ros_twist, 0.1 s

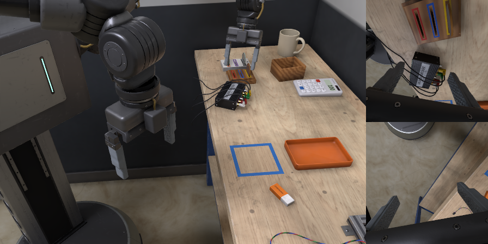R 493 67 206, 0 0 -100, 0 100 0, 110. L 318 659 94, 10 -33 -94, 95 30 -1, 83. Camera 835 -200 602, -54 58 -61, 75 66 -3

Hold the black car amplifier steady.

right_twist: {linear: {x: 0.000, y: 0.000, z: 0.000}, angular: {x: 0.00, y: 0.00, z: 0.00}}
right_gripper: {position: 0.110}
left_twist: {linear: {x: 0.000, y: 0.004, z: -0.005}, angular: {x: 0.03, y: 0.00, z: -0.04}}
left_gripper: {position: 0.083}
